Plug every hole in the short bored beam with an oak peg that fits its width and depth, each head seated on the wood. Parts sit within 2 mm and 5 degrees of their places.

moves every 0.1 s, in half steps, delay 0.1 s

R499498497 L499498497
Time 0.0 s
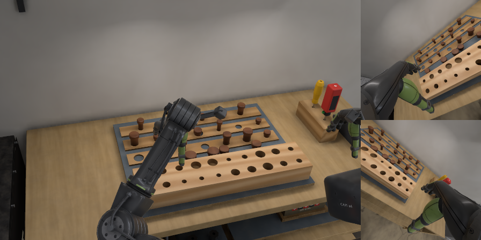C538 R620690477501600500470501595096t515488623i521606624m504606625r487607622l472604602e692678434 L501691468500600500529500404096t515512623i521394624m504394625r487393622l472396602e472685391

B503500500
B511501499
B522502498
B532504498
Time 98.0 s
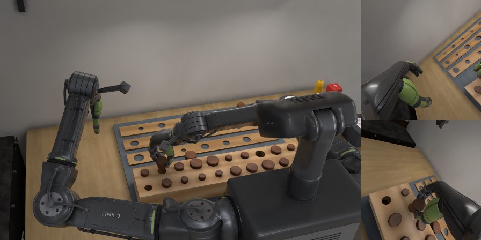C538 R489726489498600502424498565030t515523624i524568625m506568625r490543556l478542551e585679494 L442687492499600504517504402071t515496624i523411625m506410625r490460566l478461559e436680404

hold
hold
R503496499
hold
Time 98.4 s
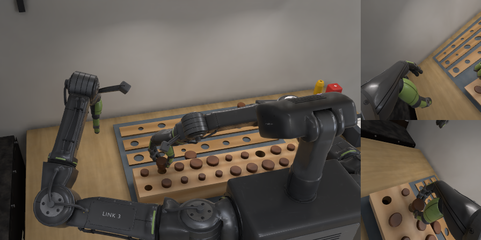C538 R489726489498600502424498565030t515523624i524568625m506568625r490543556l478542551e585678494 L441687492499600504517504402071t515496624i523411625m506410625r490460566l478461559e436681404

hold
R504498500
hold
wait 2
R504510500t502525492i498488496m500489496
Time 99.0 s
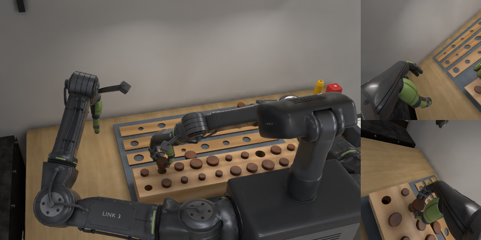C538 R489726490498600502424498565030t515523624i524568625m506568625r490543556l478542551e585679494 L441687492499600504517504402071t515496624i523411625m506410625r490460566l478461559e436681404

R504520502t502528491i498486496m499488496
R502522501t502529491i498485496m499486496
R503520499m499486495
R503520499t503528491m500486495
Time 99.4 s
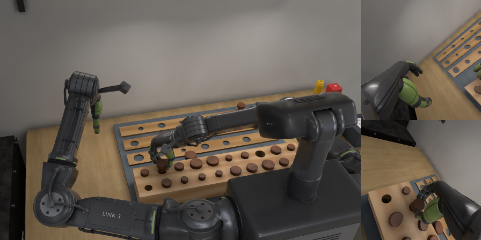C538 R489730490498600502424498565029t515524624i524568625m506568625r490543556l478542551e585681494 L441687492499600504517504402071t515496624i523411625m506410625r490460566l478461559e436681404

R504520500
R505516502
hold
hold
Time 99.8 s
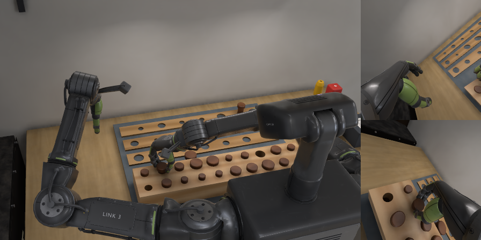C538 R489732490498600502424497564029t515524624i525567625m506567625r490543556l478542551e585682494 L442687492499600504517504402071t515496624i523411625m506410625r490460566l478461559e436681404

R504502500t501515497i498493498m500493498
R503494499t499500500i500500501m500499500
R503486499t500498500i500502500m500502500
R502478501502500501500t500496500i500504500m500504500
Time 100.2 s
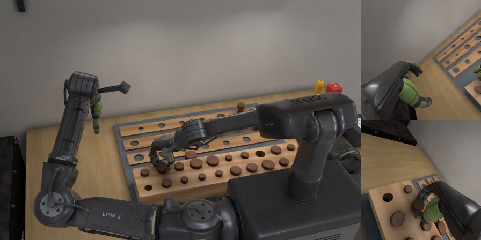C538 R489732490498600502424498565033t515521625i525569626m506568626r490543556l478542551e585681494 L441687492499600504517504402071t515496624i523411625m506410625r490460566l478461559e436681404

R495468506t500496499i500507499m500507499r500499502l500499501
R485468513503500503500i500505500r501496503l501498505
R476480518t500499500m500503500r500499505l500499504
R476492518t500501500i499500500r500499504l501498504
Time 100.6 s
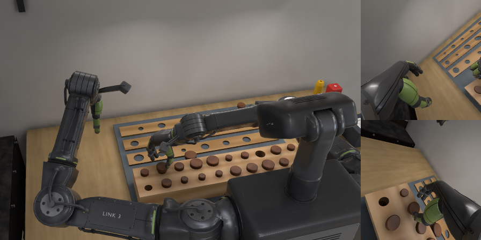C538 R486726493497600503424496565043t515517624i525575626m506575625r490540559l478540554e583679493 L442687492499600504517504402071t515496624i523411625m506410625r490460566l478461559e436681404

R489502510i499500500r500501505l501499504
R499510502t500501500l501499504
R505520498r500501503
R506526501r500500502
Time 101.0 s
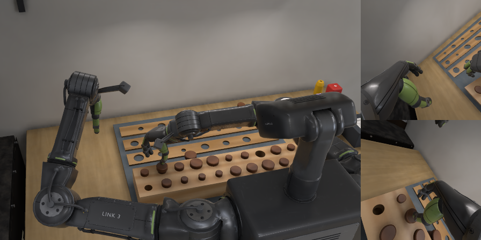C538 R484728494497600503424495564041t515519624i524575626m506575625r490541564l479539559e582680492 L441687492499600504517504402071t515496624i523411625m506410625r490460566l478461559e436681404

R505534502
R505540504r500499501
R504532502t499500501r500499501
hold
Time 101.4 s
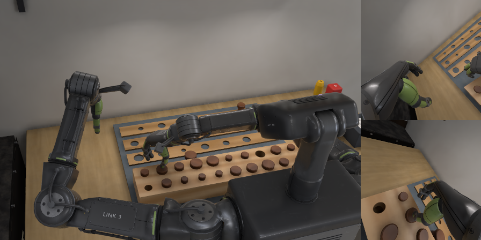C538 R484731494496600503424496564041t516519623i524575626m506575625r490541565l479539559e582682492 L442686492499600504517504402071t515496624i523411625m506410625r490460566l478461559e436681404

R504526502
hold
R504522502t499491501i500506500m500506500
R505502502t499487501i500509500m500509500
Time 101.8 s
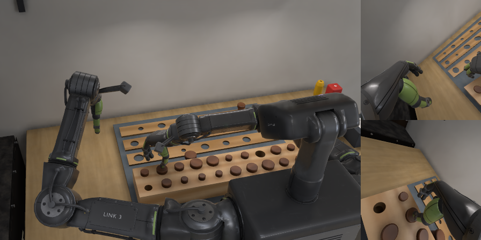C538 R484731494497600502424496564042t516520624i524576626m506576625r490540566l479539559e581682492 L442687492499600504517504402071t515496624i523411625m506410625r490460566l478461559e436681404

R514478508504496500500t499485501
R544466524504484502500t498486500
R574464540501472503500t500498500
R590480550500464500500t500503500e598506536
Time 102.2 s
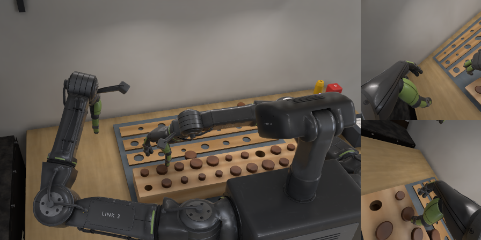C538 R490727498497600503419496558064t514505625i524584626m506584625r490540566l479539559e592679497 L441687492500600504517504402071t515496624i523411625m506410625r490460566l478461559e436681404

R585496550500462500500t501504500e593518527
R581518550499462497500e584528518
R575528547499466497500t500502500
R557542535498476499500
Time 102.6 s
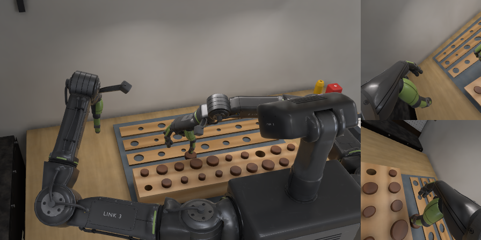C538 R509729511498600501405497531060t515509625i524584626m506584625r490540566l479539559e611684502 L442686492499600504517504402071t515496624i523411625m506410625r490460566l478461559e436680404

R534546518500486500500
R515530505
hold
hold
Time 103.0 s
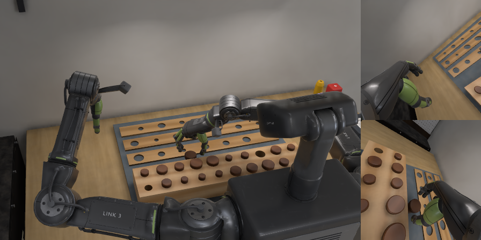C538 R514736513498600501403497525059t515510625i524584626m506584625r490540566l479539559e615688502 L442687492499600504517504402071t515496624i523411625m506410625r490460566l478461559e436680403

R503498499
R503502499t500505500i500494500m500494500
R503516499t500511500i500488500m500488500
R501530498t500511500i500488500m500488500
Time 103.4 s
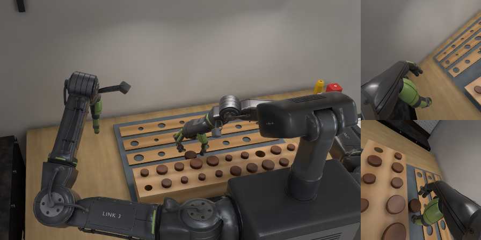C538 R514736513498600501403498525053t515512625i524580626m506580625r490540566l479539559e615689502 L441687492499600504517504402071t515496624i523411625m506410625r490460566l478461559e436680403

R501524498t500510500i500495500m500493500
R501510498t500504500m500495500
R503502499t500504499i500496499m500498499
Rt501511497i499492498m500495498r500500497l500501498
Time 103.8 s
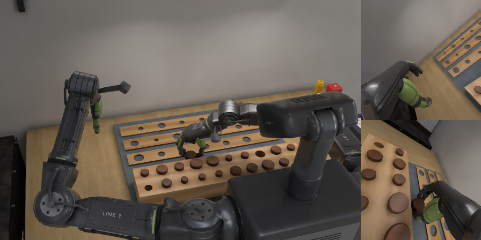C538 R513741513498600501403498525037t515520625i524573626m506572626r490540566l479539559e615691501 L441687492499600504517504402071t515496624i523411625m506410625r490460566l478461559e436680403

Rt501517496i499490498m500493497l501500497
R503494497i499492498r500500497l501500497
R503480497t501517496i499490498m500492498r500500497l501501497
R505460498t502517496r500500497l500500498
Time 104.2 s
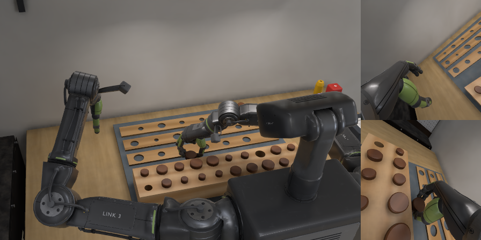C538 R513740513498600501403498525035t515521624i524571625m506571625r490540562l479539556e615690501 L441687492499600504517504402071t515496624i523411625m506410625r490460566l478461559e436680403

R512434499500508500500r500500497l500500498
R523416497500518500500r500500497l500500498
R546418497500526500500
R565432497500532500500
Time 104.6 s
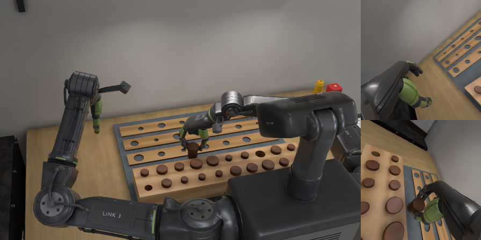C538 R518725513498600501407498536035t515521624i524571625m506571625r491540559l479539553e620681502 L441687492499600504517504402071t515496624i523411625m506410625r490460566l478461559e436680403

R576456497500534500500r499501498l500501499
R578476498500534500500
R578490498500534500500
R578496498500534500500r500501499l500501499
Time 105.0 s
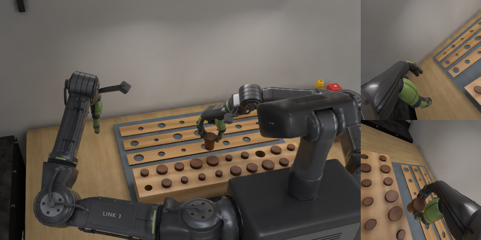C538 R535718513498600502419497559035t515521624i524571625m506571625r490541557l479540552e633677501 L442687492499600504517504402071t515496624i523411625m506410625r490460566l478461559e436680403

R576502497498534499500
R576502497498534499500
R580502497501536498500r500502499
R585502497501536498500
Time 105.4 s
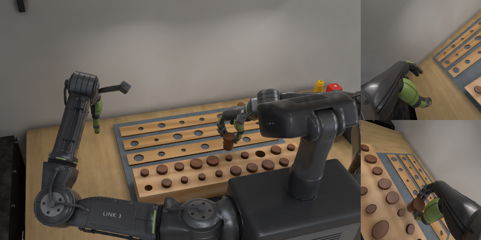C538 R549719513498600502435497576035t515521624i524571625m506571625r490542556l478541551e645676498 L441687492499600504517504402071t515496624i523411625m506410625r490460566l478461559e436680403

R591502498500534500500
R593502498500530500500
R580502499498522499500
R556502497498514499500
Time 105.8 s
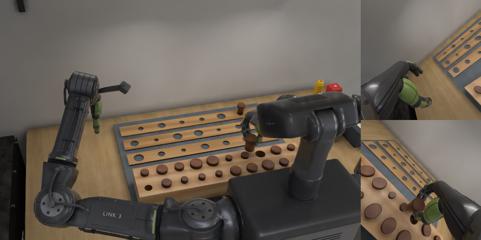C538 R570720513499600503456497590035t515521624i524571625m506571625r490543556l478541551e659677491 L442687492499600504517504402071t515496624i523411625m506410625r490460566l478461559e436680403

R529500498
R510498498501502498500
hold
R501498498
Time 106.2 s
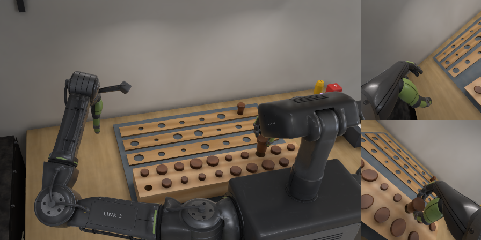C538 R573720513500600503459497591035t515521624i524571625m506571625r490543556l478541551e662677490 L441687492499600504517504402071t515496624i523411625m506410625r490460566l478461559e436680403

hold
hold
R504510502t503525493i498486497m499488496
R503524503t503527492i498485496m499487495
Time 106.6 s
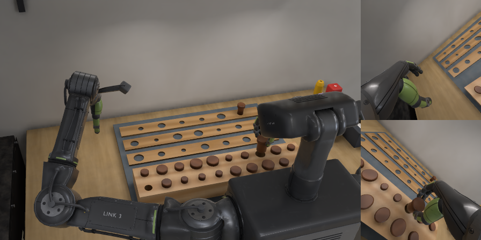C538 R573721513500600503459497591035t515521624i524571625m506571625r490543556l478541551e662678490 L442687492499600504517504402071t515496624i523411625m506410625r490460566l478461559e436680403

R504526502t503528492i498484496m500486495
R503520499
R503520499
R503520499t503529491
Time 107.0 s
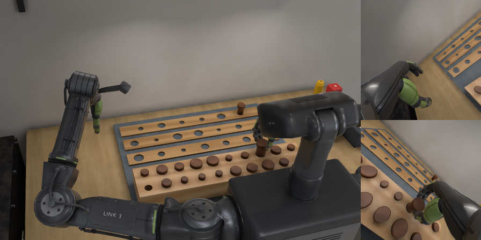C538 R573725514499600503459497591034t515521624i524570625m507569624r490543556l478541551e662680490 L442687492499600504517504402071t515496624i523411625m506410625r490460566l478461559e436680403

R504518500
Rm499489496
R504512502
hold
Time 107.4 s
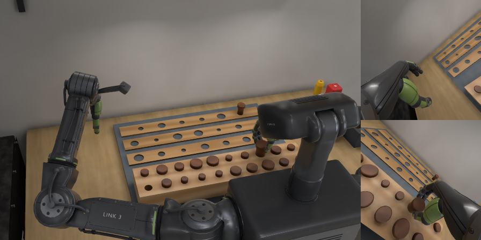C538 R573727513499600503459497591034t516521624i524570625m506569624r490543556l478541551e662681490 L442687492499600504517504402071t515496624i523411625m506410625r490460566l478461559e436680404

Rt501522495i498489498m500491498
R504502500t500508499i499496499m500497499
R503494499t500499500i500501500m500501500
R503486499t500497500i500503500m500503500
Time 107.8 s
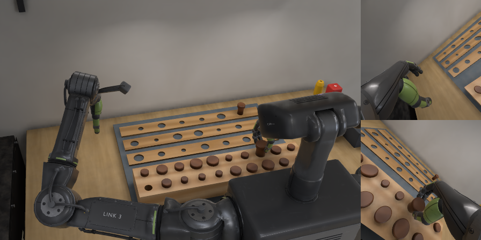C538 R573726514500600503459497591036t516519625i524571625m506570624r490543556l478541551e662681490 L441687492499600504517504402071t515496624i523411625m506410625r490460566l478461559e436681404

R502476501t500495500i500505500m500505500
R498468510504500502500i500506500m500506500r500498504l500500503
R491468520504500502500r500499504l500499503
R488478527t499501500i499502500m500502501r500498507l501498506e488488508
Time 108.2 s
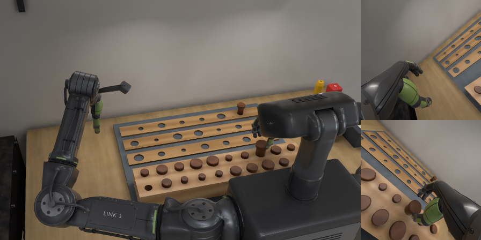C538 R572721516499600504459496591047t516515625i525577625m506576625r490542559l478541553e661678491 L442687492499600504517504402071t515496624i523411625m506410625r490460566l478461559e436680403

R485492528502500501500m500501501e485490509
R493504516r500500503l500500503
R500510504r500500502l500500502
R504520500r500500502
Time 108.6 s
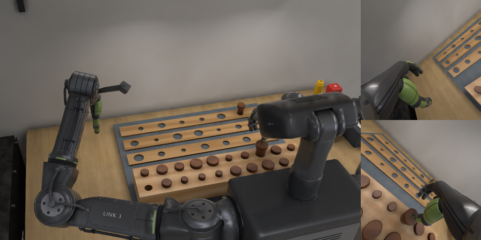C538 R570721520499600505459495591046t515516624i524577625m506577625r490541564l478540558e659678492 L441687492499600504517504402071t515496624i523411625m506410625r490460566l478461559e436681404

R504528500
R506536501r500500501l500500501
R505544502
R505540502t500503500
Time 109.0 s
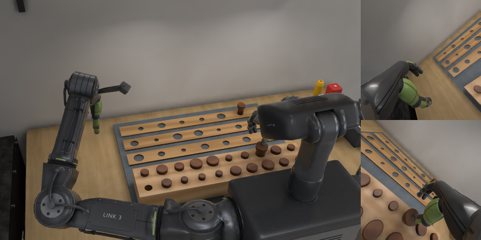C538 R570725520499600504459495591049t515514624i524577625m506577625r490541566l478539559e659680492 L441687491499600504517504402071t515496624i523411625m506410625r490460566l478461559e436681404

R505530502
Rt500504500
hold
hold
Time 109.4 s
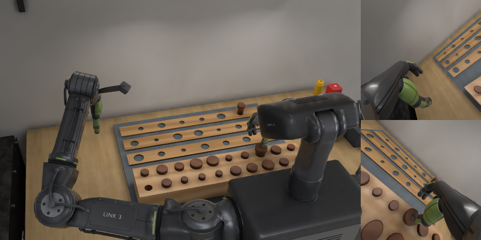C538 R570726520499600504459496591047t516515624i524577625m506577625r490541566l478539560e659680492 L442687492499600504517504402071t515496624i523411625m506410625r490460566l478461559e436681404

R504530500t499504501
R504542500
R506550501
R506548501
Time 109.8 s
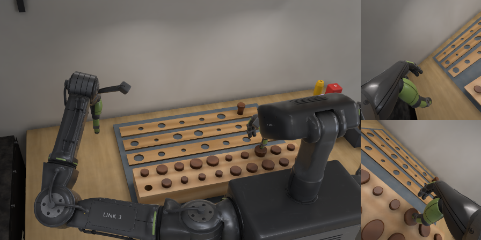C538 R570729520499600504459496591047t515516625i524577625m506577625r490541566l478539560e659682492 L442687492499600504517504402071t515496624i523411625m506410625r490460566l478461559e436681404

R506538501t499504500
hold
R506528501
hold
R506524501t500502500i500501500m500502500
R505508502
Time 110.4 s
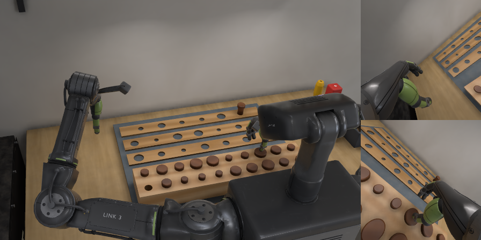C538 R570731520499600504459496591046t515516624i524578625m506578625r490541566l478539560e659683492 L442686491499600504517504402071t515496624i523411625m506410625r490460566l478461559e436681404

R505488509
R501480542504502502500
R498480576504504502500t500499500
R497490593502506501500t500497500
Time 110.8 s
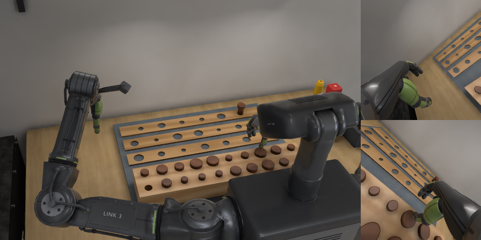C538 R570728530499600504460496592046t515518624i524578625m506579625r490541566l478539560e657682493 L442687492499600504517504402071t515496624i523411625m506410625r490460566l478461559e436681404

R497498598500506500500
R496506597500508500500
R497510599502508501500
R497510599500508500500
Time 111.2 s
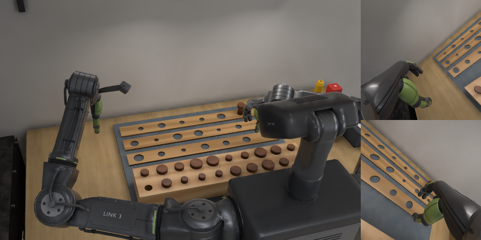C538 R568729548500600504465497594049t515515624i524578625m506579625r490541566l478539560e649682496 L442687492499600504517504402071t515496624i523411625m506410625r490460566l478461559e436681404

R497508599500508500500
R497508599502508501500
R497510598502508501500
R496510595500506500500
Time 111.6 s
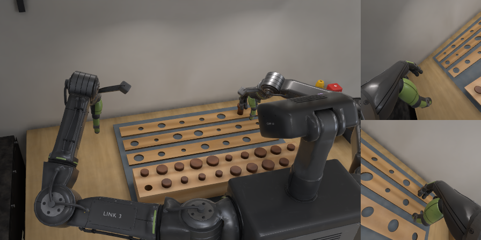C538 R567732570500600503470497595049t515515624i524578625m506579625r490541566l478539560e636684500 L441687492499600504517504402071t515496624i523411625m506410625r490460566l478461559e436681403

R496508591500506500500
R497512573
R497518549
R500512524
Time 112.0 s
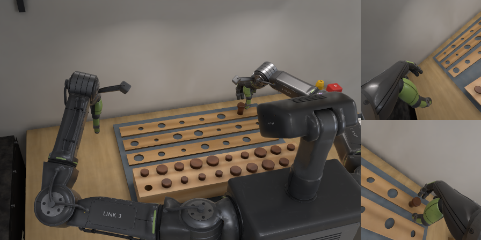C538 R566735588501600502473498596049t515515624i524578625m506579625r490541566l478539560e618686502 L441687492499600504517504402071t515496624i523411625m506410625r490460566l478461559e436681403

R502502505
hold
hold
hold
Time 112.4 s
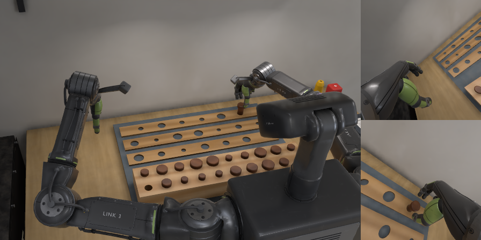C538 R566736590500600503473498596049t515515624i524578625m506579625r490541566l478539560e617686502 L441687492499600504517504402071t515496624i523411625m506410625r490460566l478461559e436681403

hold
hold
R502498496
R502498495
hold
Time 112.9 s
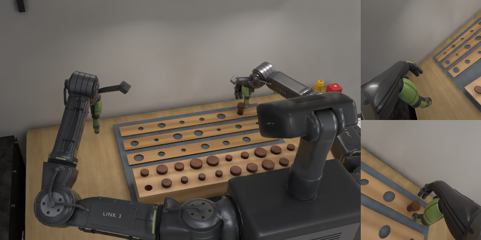C538 R565736589500600503473498596049t515515624i524578625m506579625r490541566l478539560e617686502 L441687492499600504517504402071t515496624i523411625m506410625r490460566l478461559e436681403

hold
hold
R501516498t500511500i500489500m500489500
R501532498t500512500i500488500m500488500
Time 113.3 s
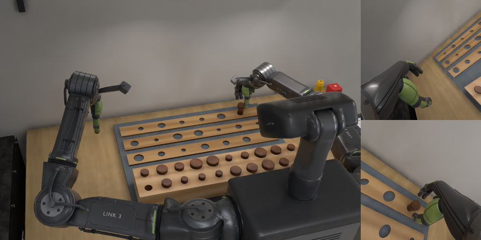C538 R565737589500600503473497596044t515517624i524576625m506577626r490541566l478539560e617687502 L441687492499600504517504402071t515496624i523411625m506410625r490460566l478461559e436681403

R503526497t500512500i500488500m500487500
R503508497t500504500i500495500m500494500
Ri500499499m500498499
R503502497t501509498i499497499m500496498r500500499l501500499
